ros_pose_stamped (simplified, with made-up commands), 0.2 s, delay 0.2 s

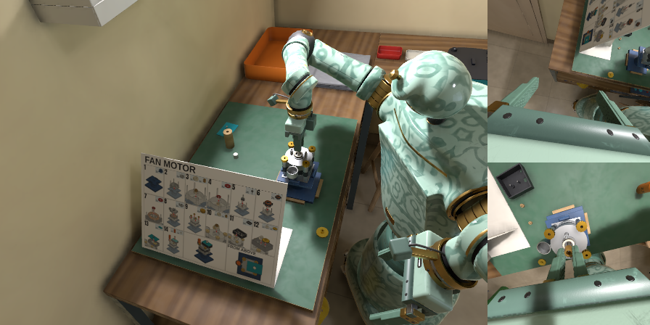R 418 -151 1026, 0 0 -100, -53 -85 0, 15. L 401 340 1135, 43 -26 -86, -50 -87 1, 110. Base. Camera 617 565 1728, -3 -70 -72, -98 15 -11
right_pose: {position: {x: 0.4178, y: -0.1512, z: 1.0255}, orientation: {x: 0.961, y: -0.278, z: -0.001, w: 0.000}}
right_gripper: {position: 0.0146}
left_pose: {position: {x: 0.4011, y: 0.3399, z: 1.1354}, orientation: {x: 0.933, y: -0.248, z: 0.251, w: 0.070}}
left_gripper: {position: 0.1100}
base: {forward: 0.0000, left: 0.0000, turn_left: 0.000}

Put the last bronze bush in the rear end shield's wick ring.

right_pose: {position: {x: 0.4175, y: -0.1509, z: 1.0060}, orientation: {x: 0.961, y: -0.278, z: 0.000, w: 0.000}}
right_gripper: {position: 0.0099}
left_pose: {position: {x: 0.4011, y: 0.3399, z: 1.1353}, orientation: {x: 0.933, y: -0.248, z: 0.251, w: 0.070}}
